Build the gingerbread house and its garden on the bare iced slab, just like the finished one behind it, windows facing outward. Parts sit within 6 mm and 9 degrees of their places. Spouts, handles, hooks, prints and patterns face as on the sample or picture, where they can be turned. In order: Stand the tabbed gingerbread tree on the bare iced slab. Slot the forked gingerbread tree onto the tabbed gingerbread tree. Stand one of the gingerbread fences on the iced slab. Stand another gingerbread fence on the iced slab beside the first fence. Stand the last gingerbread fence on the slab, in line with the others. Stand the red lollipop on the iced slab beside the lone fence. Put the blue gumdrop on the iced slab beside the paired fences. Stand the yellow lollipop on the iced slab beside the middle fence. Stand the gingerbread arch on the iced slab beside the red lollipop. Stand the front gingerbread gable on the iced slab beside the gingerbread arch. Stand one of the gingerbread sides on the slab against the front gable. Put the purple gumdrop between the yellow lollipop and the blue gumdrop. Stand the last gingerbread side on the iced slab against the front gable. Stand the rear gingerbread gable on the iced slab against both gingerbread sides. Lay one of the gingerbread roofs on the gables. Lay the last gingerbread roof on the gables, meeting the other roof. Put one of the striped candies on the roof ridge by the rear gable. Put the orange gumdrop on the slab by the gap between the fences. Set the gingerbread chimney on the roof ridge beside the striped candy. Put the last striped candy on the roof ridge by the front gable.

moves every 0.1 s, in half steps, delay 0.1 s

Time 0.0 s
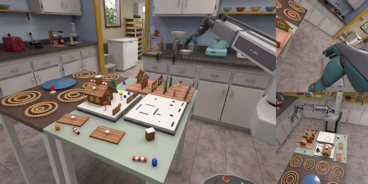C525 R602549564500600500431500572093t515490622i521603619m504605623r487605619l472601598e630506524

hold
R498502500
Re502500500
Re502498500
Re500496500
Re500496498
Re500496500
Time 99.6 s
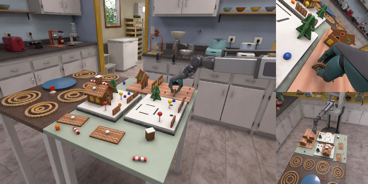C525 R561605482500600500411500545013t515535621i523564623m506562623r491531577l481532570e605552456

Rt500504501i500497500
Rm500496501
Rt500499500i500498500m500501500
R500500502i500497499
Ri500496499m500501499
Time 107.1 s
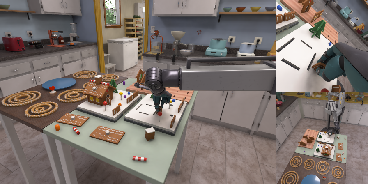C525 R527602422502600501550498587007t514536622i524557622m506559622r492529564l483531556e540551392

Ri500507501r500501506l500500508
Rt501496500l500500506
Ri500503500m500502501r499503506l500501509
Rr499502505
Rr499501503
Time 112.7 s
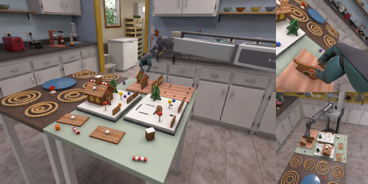C525 R512581518500600500411500545021t515530622i524566623m506566623r491532578l482532571e558531492

R502526500t500507498i499494499m500496499r500499497l501500498
R502536501t500501500i500499500m500499500r500500499l501500500
R502538501t500504500i500498500m500498500r500500498l500500499
R502532501t500498501i500502500m500501500r500500501l500500501
R500522500m500501500
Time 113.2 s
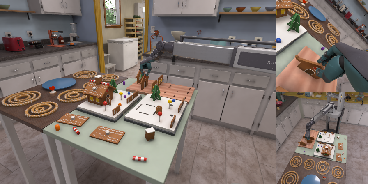C525 R513589518500600500411500545013t515534621i523561623m506563623r492531577l482532569e558538492

hold
R500502502
Rt500501500i500497499m500499500
Rt500505500i500494499m500496500
Ri500496499
Rt500504500i500499500m500496500
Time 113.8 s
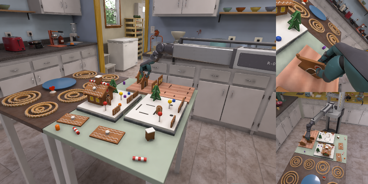C525 R513591518500600500411500545011t515535622i523559622m506561623r492531578l482532570e558540492

Rt500504500i500499499m500496500
Ri500496499m500496500
Rt500502500i500499500m500496500
Ri500506501m500499500
Rt501507498i500504501m500498499r500500498l501500499
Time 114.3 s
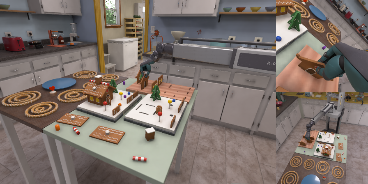C525 R513591518500600500411500545005t515537622i524558622m506557623r492531578l482532570e558540492

Rt501511496i499500500m499496498r500499496l502499496
Rm499495497
Rt501510496i500496499m499492497r500499496l502499496
Ri500497499r500499496l501499496
Rr500499496l501499496
Rr500499496l501499496
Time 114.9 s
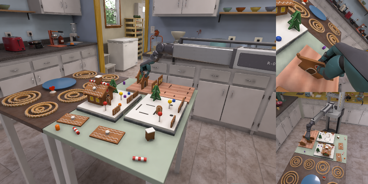C525 R513591518500600500411500545003t515540622i523559622m506558623r492530573l483530564e558540492

R502498500r500499496l501500497
R502488500r500499496l501500497
R500476502r500499496
R500462502
R501452498m500492496r500500496l500501499
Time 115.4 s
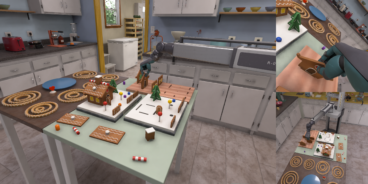C525 R513589518500600500411500545003t515540622i523559622m506558623r492528568l484530559e558538492

R502444483500500498500
R502440467
R504442446497500497500
R506444429497500497500t499509496m500494497r500500497l500501500
R507450416497500497500
